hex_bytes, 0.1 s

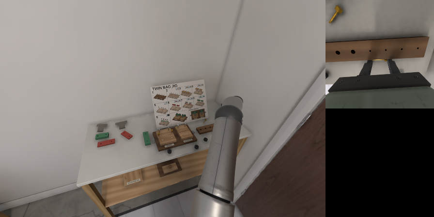R 443 665 666, 0 100 0, 94 0 33, 43. Base. Camera 677, 0 59 81, 100 0 0

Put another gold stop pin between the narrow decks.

7E97D07CD8007FD81DB48800800800
